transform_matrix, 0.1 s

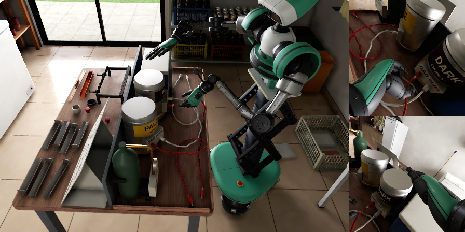R 562 -152 288, 18 34 -92, 94 21 26, 28, tips 55 104 74, 26 141 100, 5 153 102, -18 145 98, -40 122 85. L 496 -3 129, 50 -60 -63, -52 -78 34, 27, tips 15 -18 124, 15 -76 125, 7 -43 74, -10 -40 66, -21 -39 60. Base. Camera 746 1127 1080, -13 -72 -68, -98 18 0
right matrix: -0.285 0.941 0.184 0.562 0.917 0.212 0.339 -0.152 0.280 0.265 -0.923 0.288; gripper: 0.028; thumb: 0.055 0.104 0.074; index: 0.026 0.141 0.100; middle: 0.005 0.153 0.102; ring: -0.018 0.145 0.098; little: -0.040 0.122 0.085
left matrix: 0.698 -0.517 0.497 0.496 -0.153 -0.784 -0.601 -0.003 0.700 0.343 -0.626 0.129; gripper: 0.027; thumb: 0.015 -0.018 0.124; index: 0.015 -0.076 0.125; middle: 0.007 -0.043 0.074; ring: -0.010 -0.040 0.066; little: -0.021 -0.039 0.060
base: 0.000 0.000 0.000

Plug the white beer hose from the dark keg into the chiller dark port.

right matrix: -0.186 0.965 0.182 0.554 0.909 0.099 0.404 -0.156 0.372 0.241 -0.896 0.287; thumb: 0.055 0.104 0.075; index: 0.027 0.144 0.097; ring: -0.018 0.144 0.098; little: -0.040 0.122 0.086
left matrix: 0.644 -0.617 0.453 0.482 -0.243 -0.726 -0.643 -0.001 0.726 0.304 -0.617 0.133; index: 0.015 -0.077 0.125; ring: -0.010 -0.040 0.065
